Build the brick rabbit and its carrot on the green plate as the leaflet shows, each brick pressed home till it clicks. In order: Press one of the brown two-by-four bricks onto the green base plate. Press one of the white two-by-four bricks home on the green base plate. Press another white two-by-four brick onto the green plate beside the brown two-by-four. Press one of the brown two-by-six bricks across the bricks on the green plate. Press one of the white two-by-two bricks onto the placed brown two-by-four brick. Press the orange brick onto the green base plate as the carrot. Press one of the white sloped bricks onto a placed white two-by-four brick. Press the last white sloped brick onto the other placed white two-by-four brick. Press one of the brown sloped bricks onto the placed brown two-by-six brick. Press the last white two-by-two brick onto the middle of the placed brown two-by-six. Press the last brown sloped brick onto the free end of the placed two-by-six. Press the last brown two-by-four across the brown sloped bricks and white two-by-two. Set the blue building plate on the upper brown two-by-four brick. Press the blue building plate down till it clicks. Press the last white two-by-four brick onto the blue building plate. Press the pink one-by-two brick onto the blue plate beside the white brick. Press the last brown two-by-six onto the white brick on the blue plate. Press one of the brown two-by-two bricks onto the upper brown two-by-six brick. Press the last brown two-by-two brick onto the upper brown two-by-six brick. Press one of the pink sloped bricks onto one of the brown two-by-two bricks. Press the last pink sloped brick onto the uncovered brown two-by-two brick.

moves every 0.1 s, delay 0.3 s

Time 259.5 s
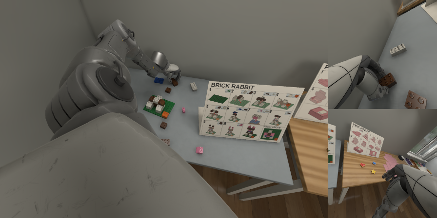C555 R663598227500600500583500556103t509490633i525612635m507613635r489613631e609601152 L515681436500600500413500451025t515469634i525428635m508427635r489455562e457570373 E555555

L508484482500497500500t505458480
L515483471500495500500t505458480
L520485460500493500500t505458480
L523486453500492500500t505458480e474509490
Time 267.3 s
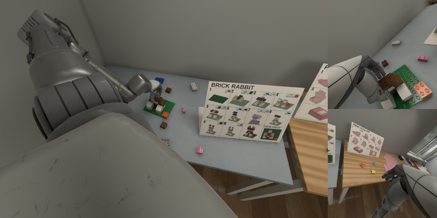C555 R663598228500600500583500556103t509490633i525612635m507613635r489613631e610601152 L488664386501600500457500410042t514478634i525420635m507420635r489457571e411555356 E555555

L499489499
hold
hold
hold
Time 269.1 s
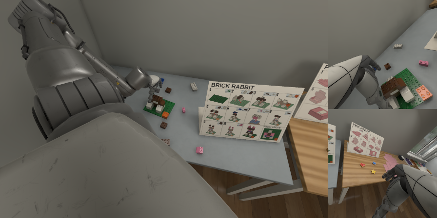C555 R663598228500600500583500556103t509490633i525612635m507613635r489613631e609601152 L488656386501600500457500410073t509510633i516388634m506453581r489457571e411547357 E555555

L501497520500497500500t502490500i500511500
L502502531501497500500t502490499i500510496
L502507540501496500500t502490496i500509493
L502511546500495500500t502492495i500503496e513518508
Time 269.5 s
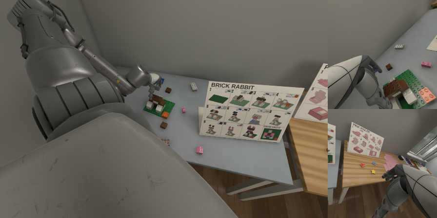C555 R663598228500600500583500556103t509490633i525612635m507613635r489613631e610601152 L488655391501600500459500409054t511498634i517403636m506453581r489457571e412546358 E555555

L502513548500495500500t501495495i499502497
L502513549501495500500t500497500i500504499m500500499
L502514548501495500500t500491500i501512497m500500497r500499498
L502513547501494500500t500499500i500501500m500500499r500499500
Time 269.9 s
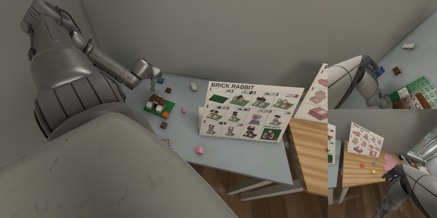C555 R663598228500600500583500556103t509490633i525612635m507613635r489613631e610601152 L489659409500600500465500406038t513487629i516411630m506453581r489457571e416552360 E555555

L502513547501495500500t500494498i500504500m500500499r500500499
L502515543501495501500t499504498i499493500m500500502r500501501
L502517537501496501500i500495500
L501518526501497501500m500500501r500500501
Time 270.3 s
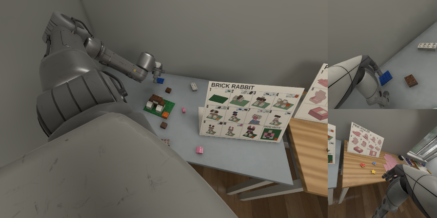C555 R663598228500600500583500556103t509490633i525612635m507613635r489613631e609601152 L490665428501600499472500404031t514482629i516417629m506453579r489456570e423562363 E555555

L500518516501498500500
L500514506
L499509501
L499504499
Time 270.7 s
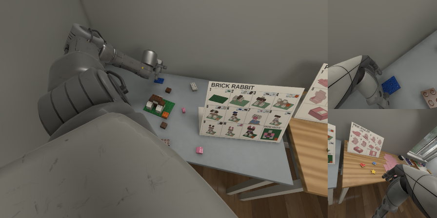C555 R663598228500600500583500556103t509490633i525612635m507613635r489613631e609601152 L490672440500600499476499403037t513486627i516413629m506453580r489457571e430569365 E555555

hold
hold
hold
hold
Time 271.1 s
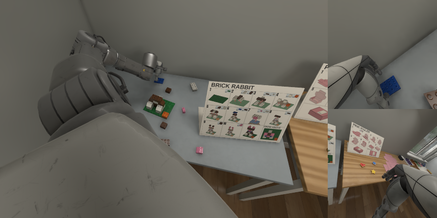C555 R663598228500600500583500556103t509490633i525612635m507613635r489613631e609601152 L490676441500600500476500403037t513486627i516413629m506453580r489457571e433574364 E555555

L500502498
L500506498
L500511498
L500513499
L500513499
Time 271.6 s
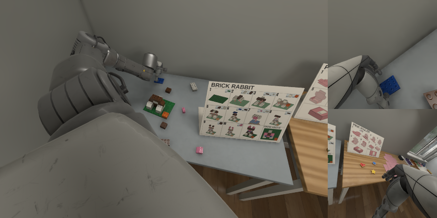C555 R663598228500600500583500556103t509490633i525612635m507613635r489613631e609601152 L490677441500600500476500403037t513486627i516413629m506453580r489457571e433576364 E555555

L500511499
L499507499
L499504499
L499501499e504501501
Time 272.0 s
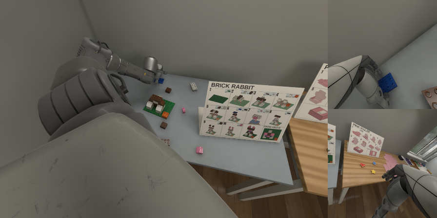C555 R663598228500600500583500556103t509490633i525612635m507613635r489613631e609601152 L490682441500600500476500403037t513486627i516413629m506453580r489457571e435580363 E555555

Le503500501
hold
hold
Lt501498497i500501498
